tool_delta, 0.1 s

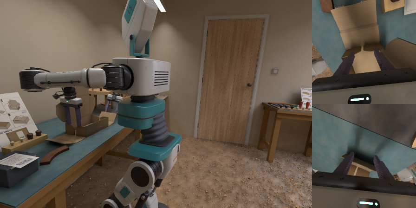R -373 383 1368, -19 88 -43, 98 16 -9, 70. L -498 350 996, 3 99 10, -93 -1 36, 71. Base. Camera 434, 1 20 98, 100 -5 0

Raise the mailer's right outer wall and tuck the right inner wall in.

R488497494505505460499 L502495513501501500501 B500500500
